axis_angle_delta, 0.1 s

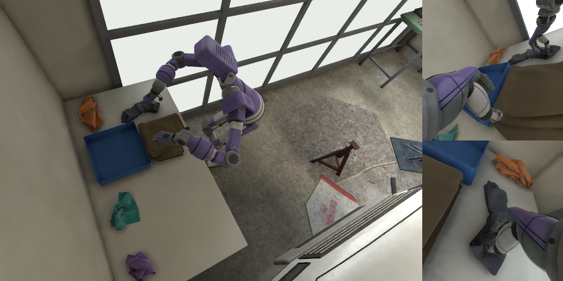R 562 -93 26, -22 1 -98, 97 -5 -22, 17, tips 15 30 125, 21 62 125, 4 63 125, -13 63 122. L 526 265 164, 15 -8 -99, -85 50 -17, 51, tips 15 -14 124, 21 -80 126, 4 -80 126, -12 -81 122. Base. Camera 562 938 1469, -22 -43 -87, -97 21 15

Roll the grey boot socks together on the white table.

right position: 0.3 -0.1 -0.1; rotation: -0.06 -1.00 0.00 6.3; gripper: 2.3; thumb: 0.0 -0.3 0.0; index: 0.0 0.4 0.0; middle: 0.0 0.4 0.0; ring: 0.0 0.4 0.0
left position: 0.0 0.0 0.0; gripper: 5.2; thumb: 0.0 0.0 0.0; index: 0.0 0.1 0.0; middle: 0.0 0.1 0.0; ring: 0.0 0.1 0.0
